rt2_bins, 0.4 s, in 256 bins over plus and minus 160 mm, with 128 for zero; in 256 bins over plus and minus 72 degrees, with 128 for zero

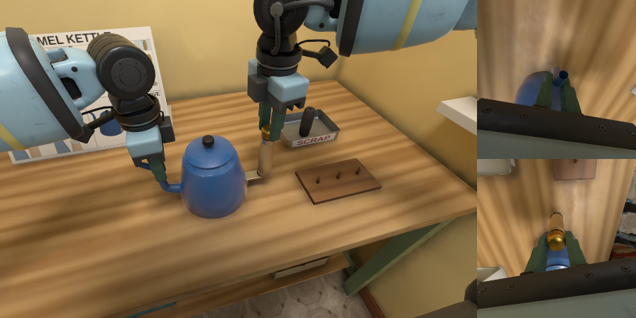R 544 -169 962, 0 0 -100, -98 -20 0, 29. L 546 57 900, -1 0 -100, 100 6 -1, 14. Camera 218 -21 1231, 68 -18 -71, -25 -97 0

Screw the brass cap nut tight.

0 128 128 128 128 128 86 162 128 128 128 128 128 128 233
